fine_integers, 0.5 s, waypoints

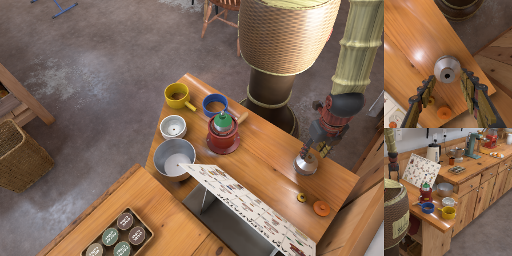R 297 -533 108, 0 0 -100, 75 66 0, 54. Base. Camera 209 -1047 921, -35 43 -83, 87 49 -11
29696,-53332,10781,-12990,-28583,6,5414,0,0,0

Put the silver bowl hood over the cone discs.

29601,-53500,8001,-13008,-28605,16,5416,9,-5,4
